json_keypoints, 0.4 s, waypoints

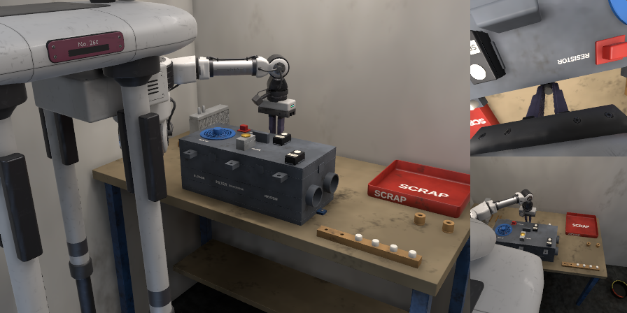R 780 13 145, -1 0 -100, -8 100 0, 16. Base. Camera -447 -881 670, 70 61 -37, 65 -76 -2
{"arm": {"points": [780.6, 12.8, 265.3, 781.3, -4.9, 145.3, 778.6, 31.4, 145.4]}, "base": [0.0, 0.0, 0.000]}

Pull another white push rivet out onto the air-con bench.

{"arm": {"points": [780.8, 12.8, 287.3, 780.7, 3.2, 167.3, 779.2, 23.2, 167.4]}, "base": [-0.1, 0.1, 0.000]}
